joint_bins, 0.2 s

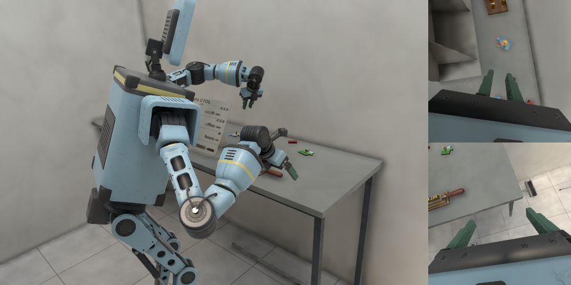R joints 8 56 29 138 -115 85 13, 399 -391 172, 58 16 -80, 27 -96 0, 110. L joints 126 19 -107 63 -96 104 130, 620 258 227, 0 50 -87, 100 1 1, 27. Torso joints 444. Base. Camera -199 -1273 701, 35 87 -36, 92 -39 -6

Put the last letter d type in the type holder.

128 128 128 128 128 128 128 255 128 128 128 127 128 128 128 63 128 127 141 125
